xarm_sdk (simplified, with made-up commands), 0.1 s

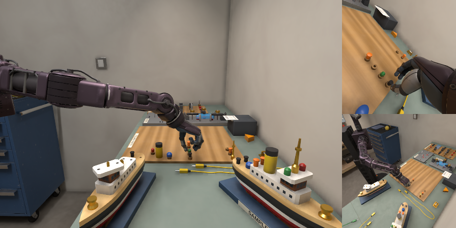R 448 -650 56, 6 -1 -100, 76 -65 5, 20, tips 13 23 105, 20 55 105, 5 55 105, -8 34 55, -18 33 50. Base. Camera -120 -993 357, 77 58 -26, 60 -80 -1
arm.set_servo_cartesian([447.6, -650.0, 56.1, 177.1, -2.0, 49.7])
arm.set_gripper_position(212)
arm.move_thumb(13.0, 22.6, 104.6)
arm.move_index(19.9, 55.3, 105.3)
arm.move_middle(5.4, 55.3, 105.4)
arm.move_ring(-7.9, 34.1, 55.4)
arm.move_little(-17.9, 33.1, 50.2)
base.move(0.0, 0.0, 0.0)

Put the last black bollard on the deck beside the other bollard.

arm.set_servo_cartesian([447.5, -648.6, 49.4, 177.2, -2.0, 49.7])
arm.set_gripper_position(216)
arm.move_thumb(12.8, 22.4, 104.6)
arm.move_middle(5.3, 54.6, 105.2)
arm.move_ring(-7.9, 34.2, 55.4)
arm.move_little(-17.7, 33.2, 50.2)
base.move(-0.1, 0.0, 0.0)
